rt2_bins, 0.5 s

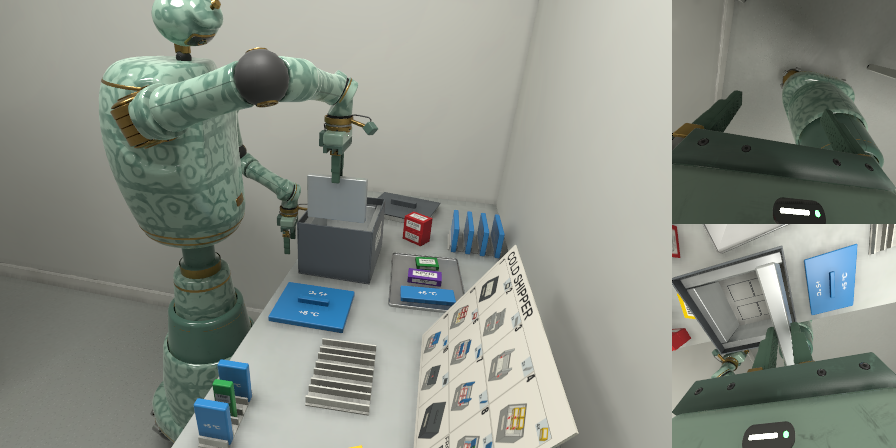R 434 -86 1159, -1 -1 -100, -17 -99 1, 19. L 237 266 763, -1 0 -100, 0 -100 0, 110. Base. Camera 501 -1064 1498, -6 90 -44, 100 8 2

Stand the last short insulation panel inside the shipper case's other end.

0 128 128 101 128 128 126 216 128 128 128 128 128 128 0 128 128 128
